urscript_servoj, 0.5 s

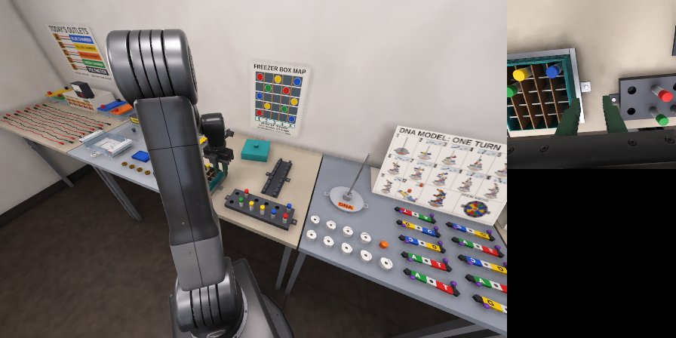R joints 12 31 92 0 57 37, 493 -162 905, 0 0 -100, -76 -65 0, 31. Torso joints 395. Base. Camera -93 -37 1443, 67 -32 -67, -43 -90 0
servoj([0.2164, 0.5487, 1.6000, 0.0028, 0.9875, 0.6498])
rq_move(184)
set_torso([0.395])
set_base([0.000, 0.000, 0.0000])

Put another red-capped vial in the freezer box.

servoj([0.4067, 0.4562, 1.7673, -0.0008, 0.9152, 0.4621])
